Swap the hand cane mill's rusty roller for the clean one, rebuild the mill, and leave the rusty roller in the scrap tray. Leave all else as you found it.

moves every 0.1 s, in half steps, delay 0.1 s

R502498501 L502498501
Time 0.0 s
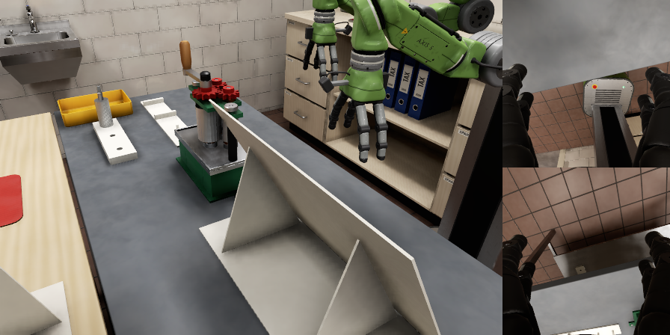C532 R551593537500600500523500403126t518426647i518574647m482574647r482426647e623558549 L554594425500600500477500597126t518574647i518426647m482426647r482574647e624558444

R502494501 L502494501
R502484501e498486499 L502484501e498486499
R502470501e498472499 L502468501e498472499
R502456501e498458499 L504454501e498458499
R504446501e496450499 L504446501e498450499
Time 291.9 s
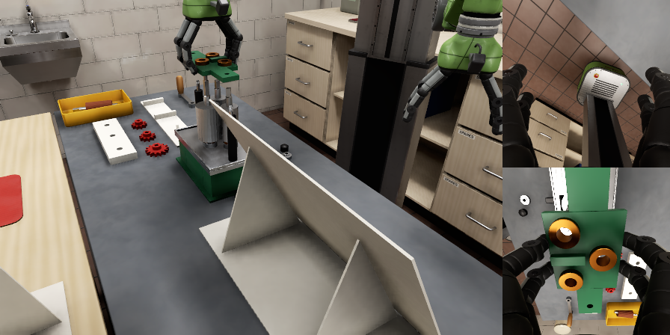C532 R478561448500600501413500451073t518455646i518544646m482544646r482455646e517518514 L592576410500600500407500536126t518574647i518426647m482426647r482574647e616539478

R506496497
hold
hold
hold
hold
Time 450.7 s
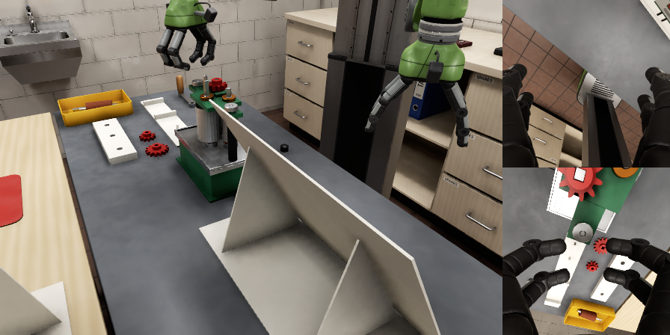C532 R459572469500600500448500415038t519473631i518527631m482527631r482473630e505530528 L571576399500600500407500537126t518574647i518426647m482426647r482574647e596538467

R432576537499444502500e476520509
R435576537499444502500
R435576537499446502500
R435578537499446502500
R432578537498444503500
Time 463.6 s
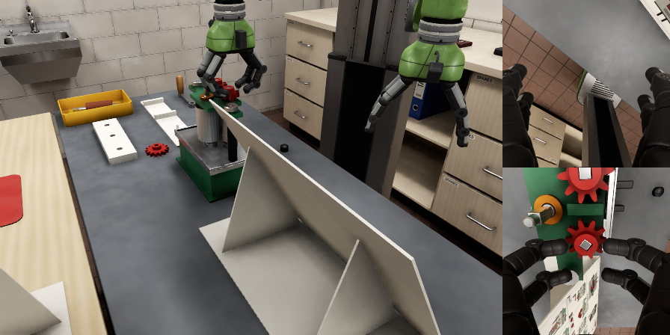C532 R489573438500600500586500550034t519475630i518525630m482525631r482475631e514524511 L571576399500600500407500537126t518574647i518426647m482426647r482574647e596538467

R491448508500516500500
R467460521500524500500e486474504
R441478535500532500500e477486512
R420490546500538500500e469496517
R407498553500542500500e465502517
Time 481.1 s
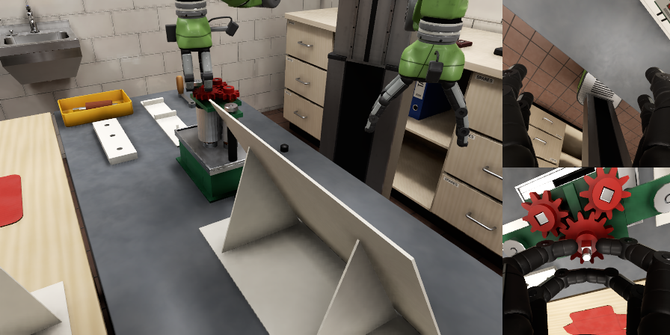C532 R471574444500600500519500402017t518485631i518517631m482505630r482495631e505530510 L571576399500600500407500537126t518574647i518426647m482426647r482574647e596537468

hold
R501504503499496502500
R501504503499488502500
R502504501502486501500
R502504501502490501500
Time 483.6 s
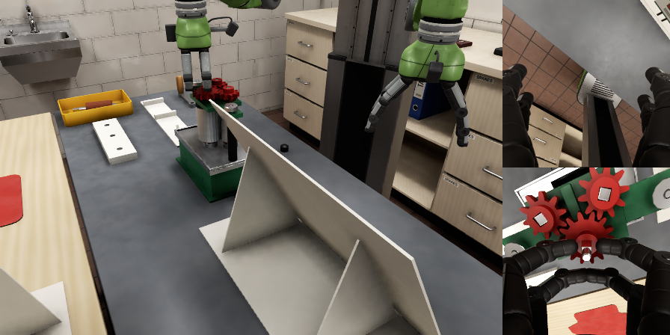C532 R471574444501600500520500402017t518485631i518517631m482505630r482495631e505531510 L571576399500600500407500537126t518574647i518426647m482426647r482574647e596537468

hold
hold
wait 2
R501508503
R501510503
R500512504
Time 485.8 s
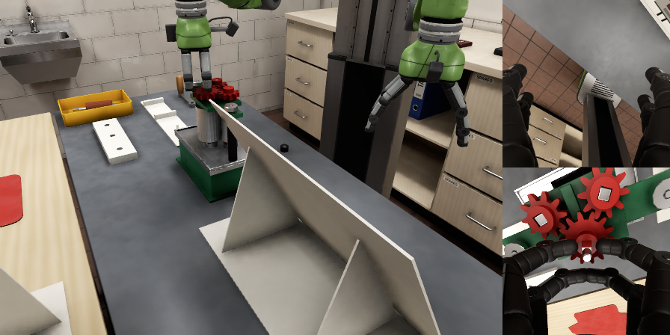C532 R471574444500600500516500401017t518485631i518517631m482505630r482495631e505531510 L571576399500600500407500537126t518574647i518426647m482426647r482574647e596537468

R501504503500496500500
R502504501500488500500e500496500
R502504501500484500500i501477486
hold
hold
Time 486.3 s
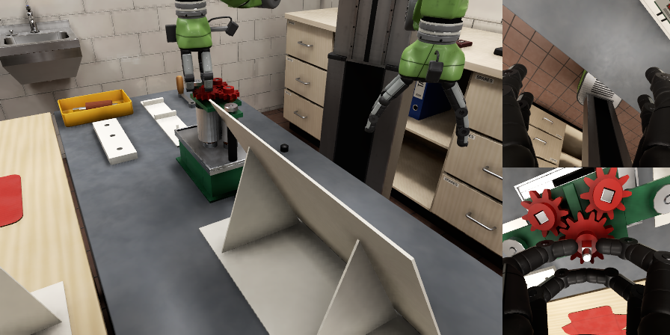C532 R471574444501600500523500403017t518485631i518518631m482505630r482495631e505531510 L571576399500600500407500537126t518574647i518426647m482426647r482574647e596537468

hold
R500506504
R500510504
R501512503502498501500
Ri501477487
Ri501477487
Ri501477487
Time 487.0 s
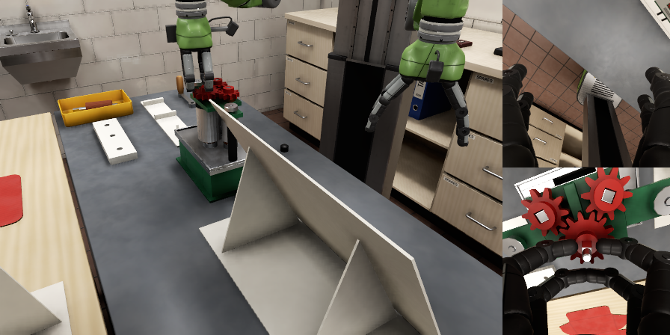C532 R471574443500600500524500403017t518485631i518518631m482505630r482495631e505530510 L572576399500600500407500537126t518574647i518426647m482426647r482574647e596537468

Ri501477487
R500510504500496500500i501477487
R501506503500490500500i501477487
R501504503502486501500i501477487
R501504503501488503500i501477487
Ri501477486
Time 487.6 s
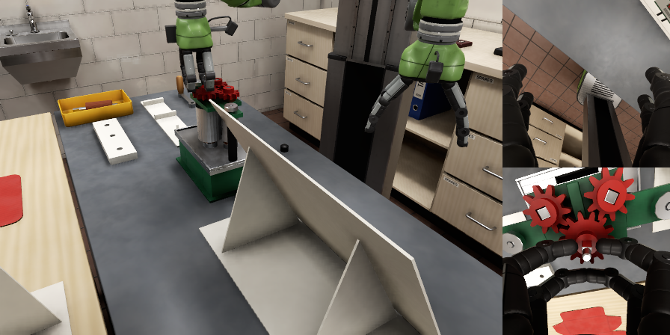C532 R471574443500600500531500405017t518485631i518518631m482505630r482495631e505530510 L571576398500600500407500537126t518574647i518426647m482426647r482574647e596537468

R501504505500500500500i501477487
R501504505500508500500i501477486
R500504504500514500500i501477486
R500504507500518500500i502477486
R500504507500518500500i502477486
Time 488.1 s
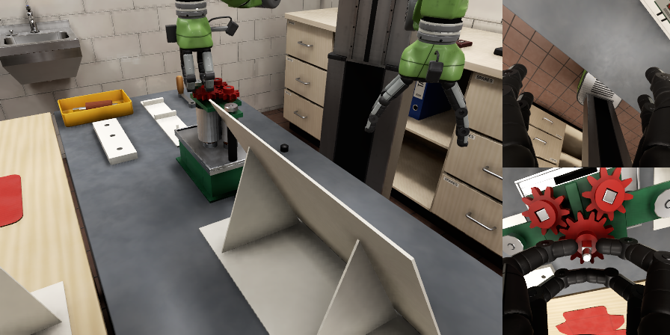C532 R471574443500600500525500403017t518485631i518517631m482505630r482495631e505530510 L571576399500600500407500537126t518574647i518426647m482426647r482574647e596537468

R500504507502516501500i502477486
R500504504502512501500i502477486
R500504504i502477486
R500504504500500500500i502477487
R501504503500492500500i502477486
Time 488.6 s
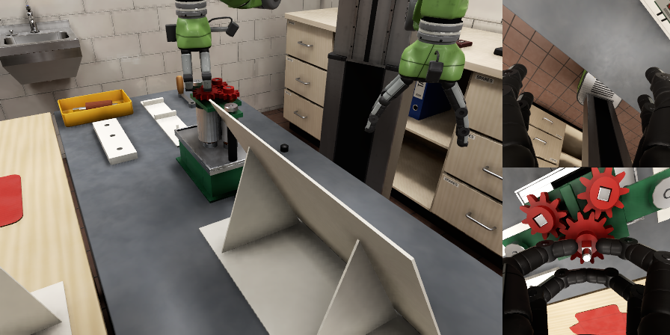C532 R471574444500600500516500401017t518485631i518518631m482505630r482495631e505531510 L571576399500600500407500537126t518574647i518426647m482426647r482574647e596537468

R502504501500486500500i502477486
R502504501500486500500i502477486
Ri502477486
Ri502477486
R500504504i502477486
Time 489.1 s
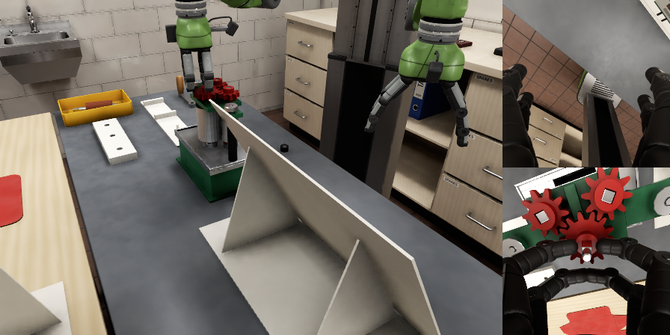C532 R471574444501600500524500403017t518485631i518518631m482505630r482495631e505531510 L571576399500600500407500537126t518574647i518426647m482426647r482574647e596537468

Ri502477486
Ri502477486
Ri502477486
R500506504i502477486
R501510503i502477486
Ri502477487
R500510504i502477487
Ri502477487
Ri502477487
Ri502477487
R501510503501496503500i502477487
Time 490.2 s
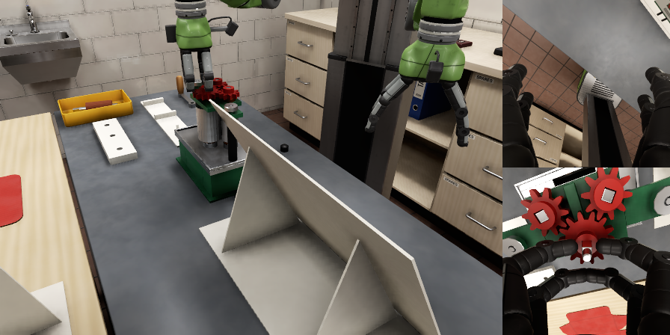C532 R471574443501600500524500403017t518485631i518518631m482505630r482495631e505531510 L572576399500600500407500537126t518574647i518426647m482426647r482574647e596537468

R501506503501488503500i502477487
R501504503500486500500i502477487
R501504503500488500500i502477487
R501504503i502477486
R501504505502500501500i502477486
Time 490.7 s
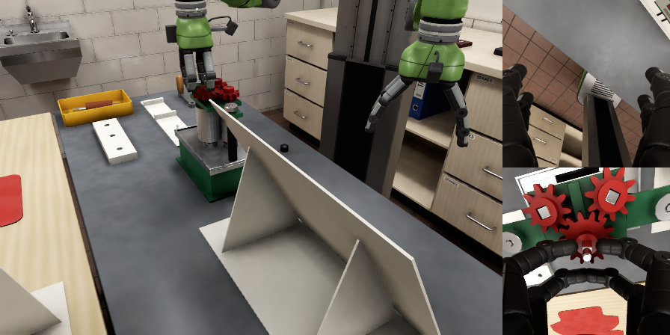C532 R471574443500600500532500405017t518485631i518518631m482505630r482495631e505530510 L571576398500600500407500537126t518574647i518426647m482426647r482574647e596537468

R501504505502508501500i502477486
R501504505500514500500i502477486
R499504506500518500500i502477486
R499504506500520500500i502477486
R499504506500516500500i502477486
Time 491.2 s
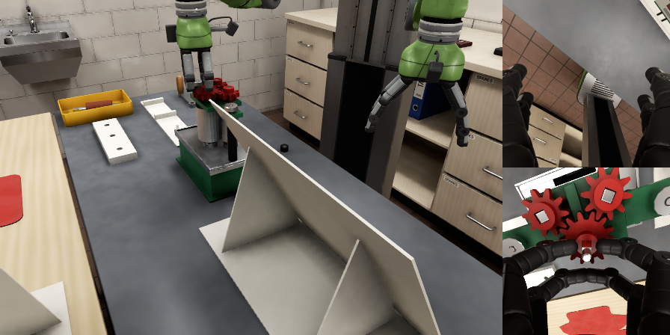C532 R471574444501600500522500402017t518485631i518518631m482505630r482495631e505531510 L571576399500600500407500537126t518574647i518426647m482426647r482574647e596537468

R500504507500512500500i502477486
Ri502477486
R501504503502500501500i502477486
R501504503502492501500i502477486
R502504501500486500500i502477486
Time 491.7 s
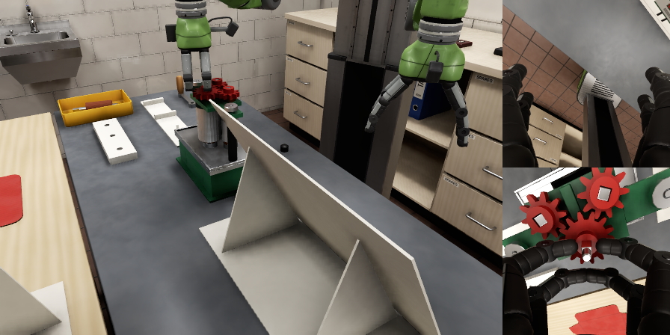C532 R471574444500600500516500401017t518485631i518517631m482505630r482495631e505531510 L571576399500600500407500537126t518574647i518426647m482426647r482574647e596537468

R502504501500486500500i502477486
Ri502477486
Ri502477486
R500504504i502477486
Ri502477486
Ri502477486
Ri502477486
R500506504i502477486
R500510504i502477486
Ri503477487
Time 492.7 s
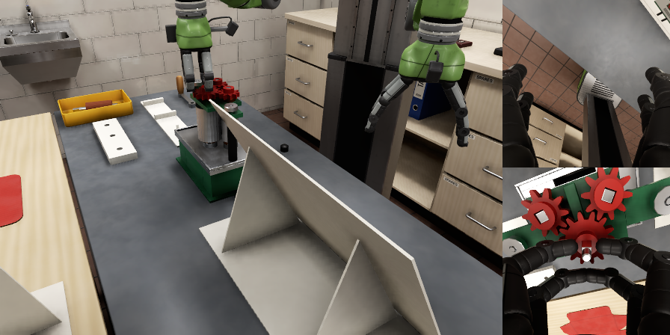C532 R471574444501600500523500403017t518485631i518518631m482505630r482495631e505531510 L571576399500600500407500537126t518574647i518426647m482426647r482574647e596537468

Ri503477487
Ri503477487
Ri503477487
Ri503477487
R501510503501496503500i503477487
R501506503501488503500i503477487
R501504503500484500500i503477487
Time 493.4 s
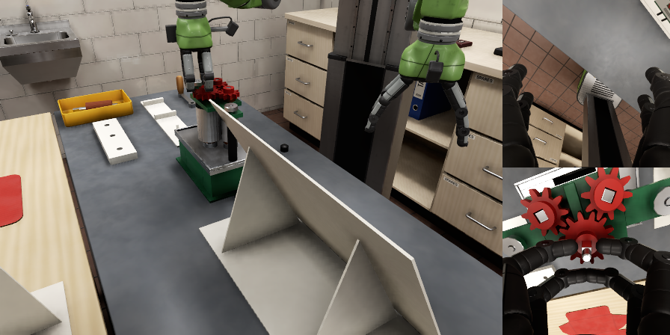C532 R471574443500600500525500403017t518485631i518518631m482505630r482495631e505531510 L571576399500600500407500537126t518574647i518426647m482426647r482574647e596537468

R501504503500488500500i503477487
Ri503477487
R500504504502500501500i503477486
R501504505500508500500i503477486
R500504507500514500500i503477486e501500503 Le499502497
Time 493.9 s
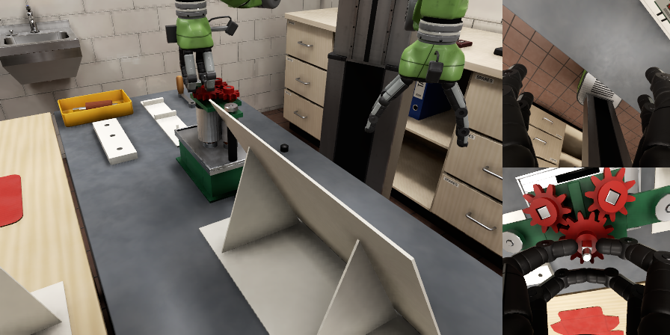C532 R471574443500600500530500405017t518485631i518517631m482505630r482495631e505531510 L571576399500600500407500537126t518574647i518426647m482426647r482574647e596537468

R499504506500518500500i503477486
R499504506500518500500i503477486
R500504507502516501500i503477486
R501504505502514501500i503477486
Ri503477486
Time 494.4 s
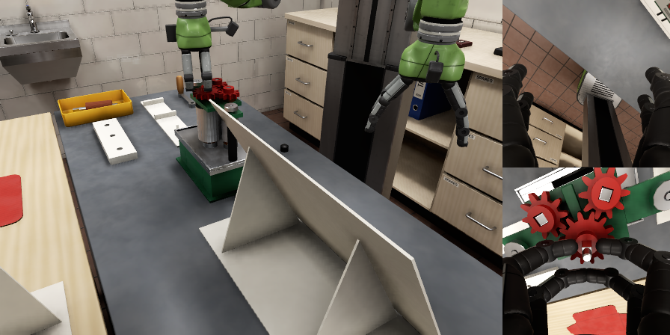C532 R471574444500600500517500401017t518485631i518518631m482505630r482495631e505531510 L571576399500600500407500537126t518574647i518426647m482426647r482574647e596537468

R501504503500498500500i503477486
R501504503499490502500i503477486
R499504502499486502500i503477486
R499504502500488500500i503477486
R501504503i503477486
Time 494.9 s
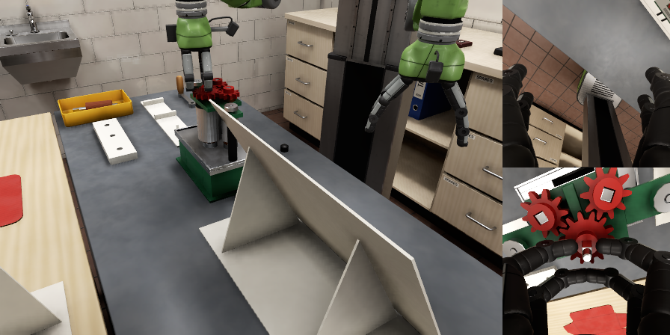C532 R471574444500600500522500402017t518485631i518518631m482505630r482495631e505531510 L571576399500600500407500537126t518574647i518426647m482426647r482574647e596537468

Ri503477486
R501504503500498500500i503477486
Ri503477486
Ri503477486
Ri503477486
Rt500508495i502487494m500488493r500512493
Rt500499500i500499500m500499500r500501500
R500502504i500501500m500501500r500499500
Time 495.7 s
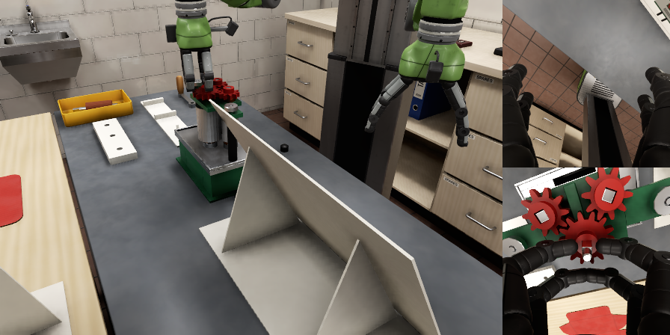C532 R471574443501600500524500403017t518484631i518517631m482505631r482495631e505530510 L571576399500600500407500537126t518574647i518426647m482426647r482574647e596537468

Rt500498500i500502500r500499499
Rt500498500i500503500m500501499r500499499
Rt500497500i500504500m500502499r500498499
Rt500492500i500509500m500512500r500488500
Rt500491501i500512500m500517500r500484500
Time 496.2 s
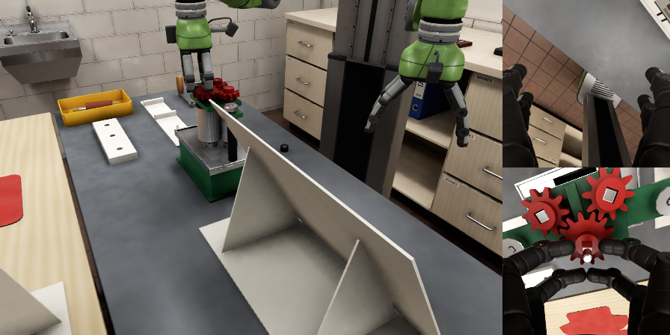C532 R471574444501600500524500403023t518481630i518521631m482508630r482492631e505531510 L571576399500600500407500537126t518574647i518426647m482426647r482574647e596537468

Rt500495500i500507500
Rt500499500i500501500
Ri500497500m500503500
Rt500501500i500495500
R501492503t500498500i500499500m500503500r500496500
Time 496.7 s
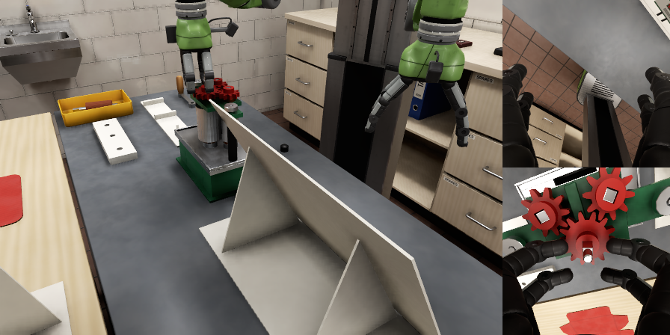C532 R471574444501600500524500403036t518475631i518527631m482524631r482477631e505531510 L571576399500600500407500537126t518574647i518426647m482426647r482574647e596537468

R501482503
R501474503500512500500
R500468504502536501500
R498466511500556500500
R497466521500566500500
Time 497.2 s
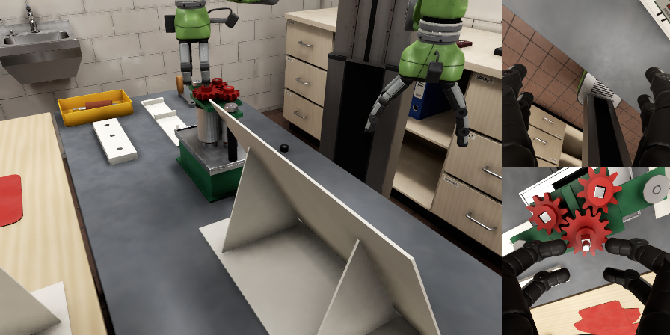C532 R471568444500600500501500400037t518473631i518527631m482527631r482473631e505528510 L571576399500600500407500537126t518574647i518426647m482426647r482574647e596537468

R494474531500572500500
R491484539500574500500
R487498555500570500500
R483510573502562501500
R479522589501548498500
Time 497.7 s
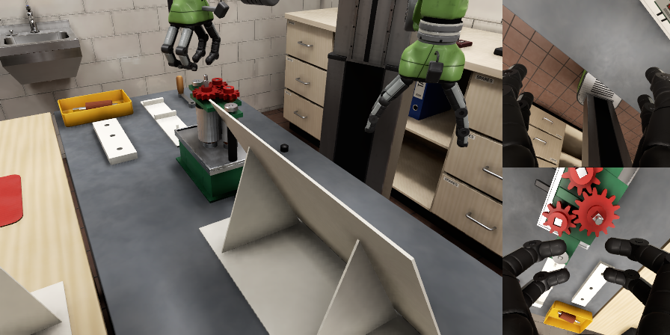C532 R468564454500600499446499416037t518473631i518527631m482527631r482473631e505530515 L571576399500600500407500537126t518574647i518426647m482426647r482574647e596537468

R476532599501530498500
R474538605503518499500
R476540606502510501500
R475540603502508501500
R475542603503508499500
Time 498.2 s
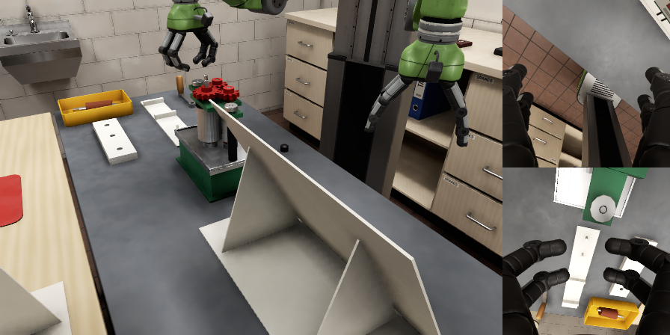C532 R462573480500600499427499431037t518473631i518527631m482527631r482473631e509538533 L571576399500600500407500537126t518574647i518426647m482426647r482574647e596537468

R475542603503506499500
R475542603502506501500
R475540603500508500500
R475540603503508499500
R477540604503508499500
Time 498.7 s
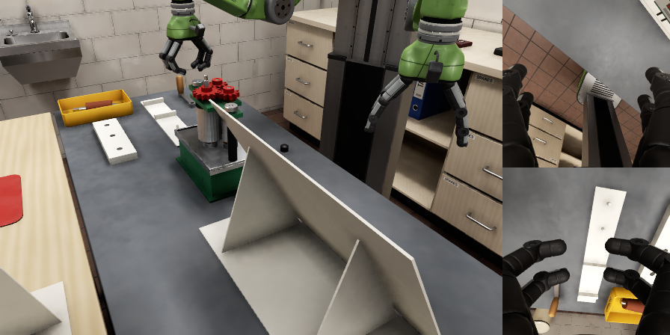C532 R454585510500600499422500438037t518473631i518527631m482527631r482473631e516548548 L571576399500600500407500537126t518574647i518426647m482426647r482574647e596537467

R478540603502508501500
R476540602502508501500
R475540603502508501500
R475540603502508501500
R476540602502508501500
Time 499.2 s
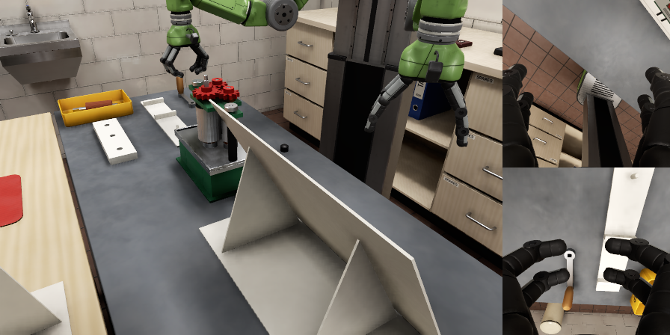C532 R448596537500600499417500444037t518473631i518527631m482527631r482473631e520553554 L571576399500600500407500537126t518574647i518426647m482426647r482574647e596537467

R476540602502508501500
R475538603502508501500
R478534591502508501500
R482526572502506501500
R489516547
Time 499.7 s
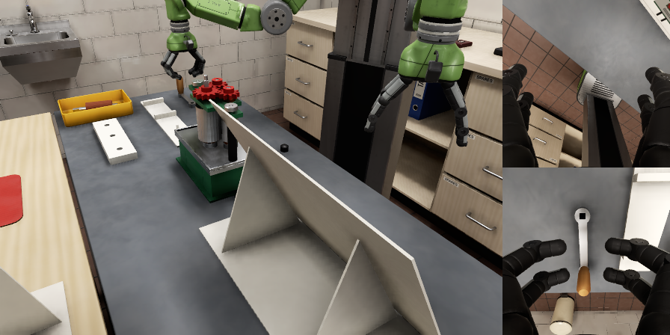C532 R442605559501600499413500450037t518473631i518527631m482527631r482473631e518556557 L571575399500600500407500537126t518574647i518426647m482426647r482574647e596537467

R495506520
R500502504502500501500
R502498501
hold
R503510499t500506500i500495500m500495500r500506500e500516500
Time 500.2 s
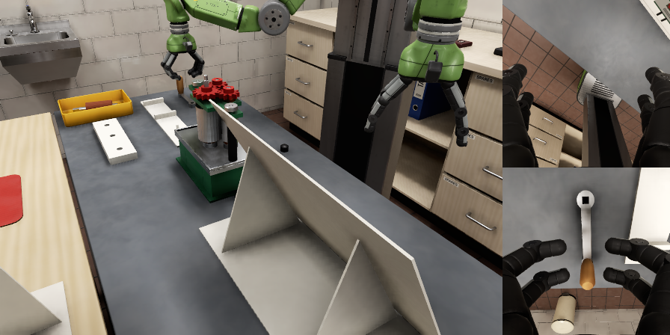C532 R441606563500600500413500451037t518473631i518527631m482527631r482473631e517556557 L571576399500600500407500537126t518574647i518426647m482426647r482574647e596537467

R501530498e503520499
R500546500i500495500m500495500
R498550499t500500499i500497498m500497498r500503498
R503554499t500504497i500490495m500491495r500509495
R502552501t500501500i500499500m500499500r500501500
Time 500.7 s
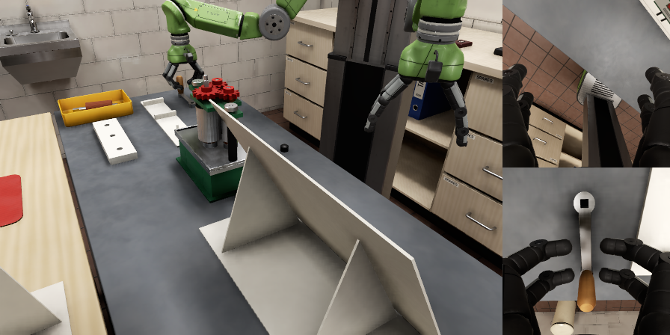C532 R441618563501600500413501451025t518479630i518520629m482520629r482480629e517561557 L571576399500600500407500537126t518574647i518426647m482426647r482574647e596538467

R502546501t500503499i500493498m500493498r500508498
R502542501t500499502i500504503m500503503r500497503
R502530501
R503514502i500504502r500495502
R502502501
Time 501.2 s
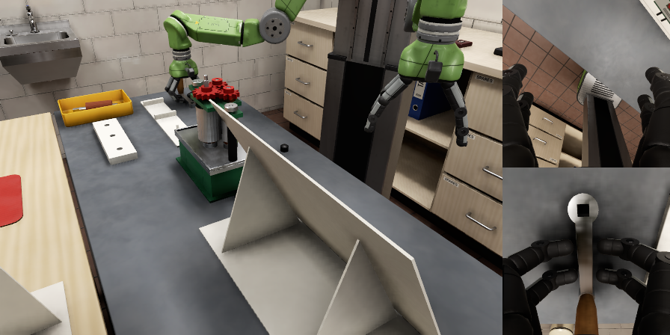C532 R441627563501600500413501451023t518480631i518519631m482519630r482481631e518562557 L571576399500600500407500537126t518574647i518426647m482426647r482574647e596538467

hold
hold
R502498501
hold
R503498499
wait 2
R502500501
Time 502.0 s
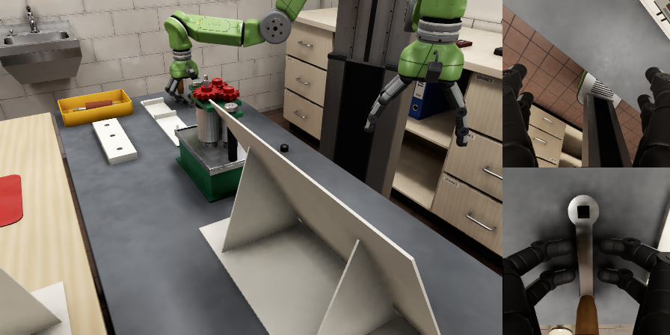C532 R441627563500600500413500451024t518480631i518520631m482520631r482480631e518563557 L571576399500600500407500537126t518574647i518426647m482426647r482574647e596538467

hold
Rt500505500i500497500m500497500r500503500
Rt500507500i500495500m500495500r500505500
Ri500495500m500495500r500505500
Ri500495500m500495500r500505500
Rt500498500i500495500m500495500r500505500
Ri500500499m500499500r500505500
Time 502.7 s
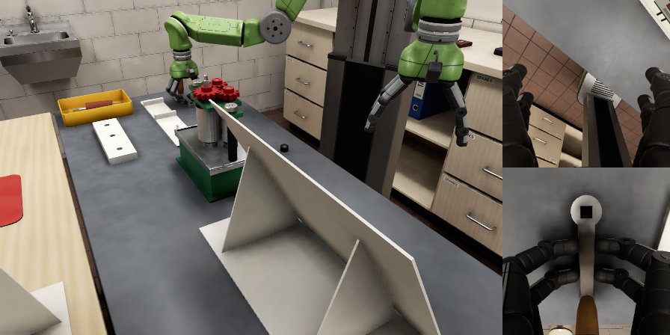C532 R441627563500600500413500451013t518486631i518515631m482515631r482485631e518563557 L571576399500600500407500537126t518574647i518426647m482426647r482574647e596538467

Rt500502498i500495497m500495497r500505497
Rt500509494i500486491m500486491r500514491
Rt500515490i500478485m500478484r500522484
Rt500515490i500477484m500476483r500523483
Rt500514491i500478485m500477484
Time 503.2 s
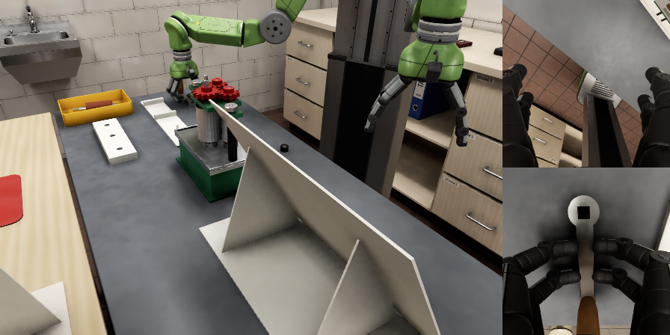C532 R441627563500600500413500451011t518486629i518513629m482513630r482486630e518563557 L571576399500600500407500537126t518574647i518426647m482426647r482574647e596538467

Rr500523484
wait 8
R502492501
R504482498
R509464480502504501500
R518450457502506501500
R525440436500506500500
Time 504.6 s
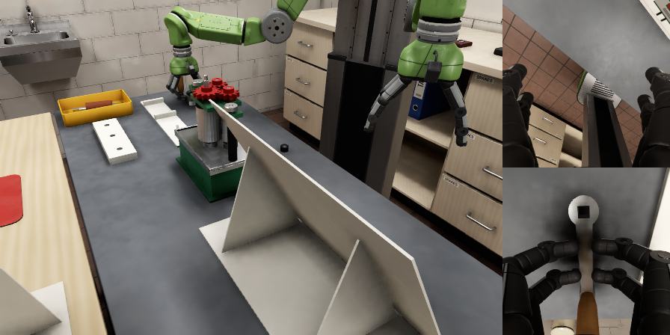C532 R442622560500600501412500452011t518486630i518513629m482513630r482486630e519562557 L571575399500600500407500537126t518574647i518426647m482426647r482574647e596538467

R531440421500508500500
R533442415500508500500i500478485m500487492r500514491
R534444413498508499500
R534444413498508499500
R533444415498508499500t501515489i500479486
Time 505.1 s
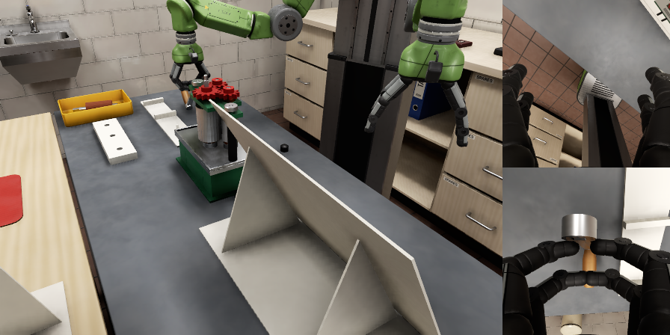C532 R451606536499600501409499459010t518486631i518512629m482505626r482494626e524559555 L571576399500600500407500537126t518574647i518426647m482426647r482574647e596538467

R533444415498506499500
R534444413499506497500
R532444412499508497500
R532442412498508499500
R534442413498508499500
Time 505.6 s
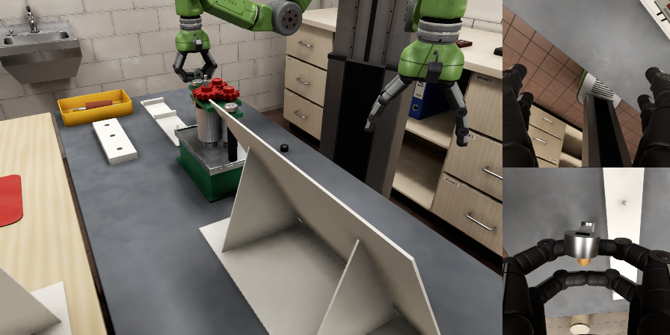C532 R459591513499600501406500465010t519486631i518512629m482505626r482494626e521554551 L571576399500600500407500537126t518574647i518426647m482426647r482574647e596538467

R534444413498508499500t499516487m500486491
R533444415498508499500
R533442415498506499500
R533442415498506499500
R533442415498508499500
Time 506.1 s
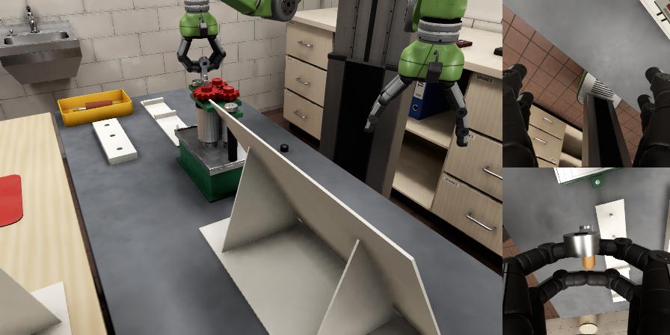C532 R468576490500600501404500471010t517486630i518512630m482505626r482494626e517541542 L571576399500600500407500537126t518574647i518426647m482426647r482574647e596538467

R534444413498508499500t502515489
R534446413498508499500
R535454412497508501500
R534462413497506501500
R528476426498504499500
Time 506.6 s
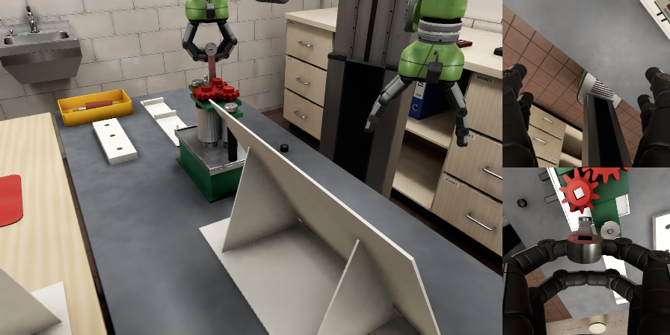C532 R476565468500600501403500478010t519486631i518512630m482505626r482494626e513531531 L571576399500600500407500537126t518574647i518426647m482426647r482574647e596538467

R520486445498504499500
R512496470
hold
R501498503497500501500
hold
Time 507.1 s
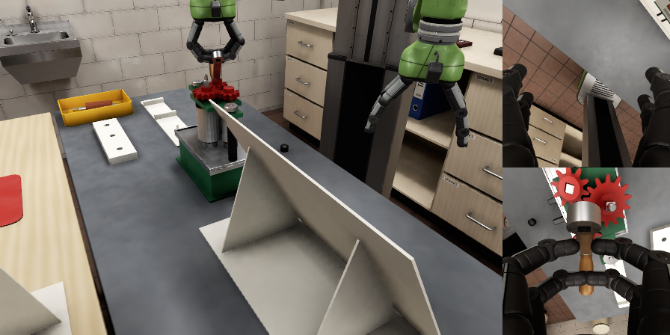C532 R479563458500600501402500480010t519487630i518513630m482505626r482494626e512527522 L571576398500600500407500537126t518574647i518426647m482426647r482574647e596538467

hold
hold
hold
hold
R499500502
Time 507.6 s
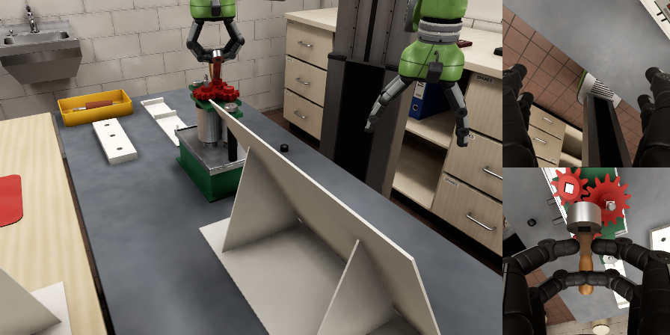C532 R479563458500600501402500480010t519487630i518513630m482505626r482494626e512528522 L571576399500600500407500537126t518574647i518426647m482426647r482574647e596538467

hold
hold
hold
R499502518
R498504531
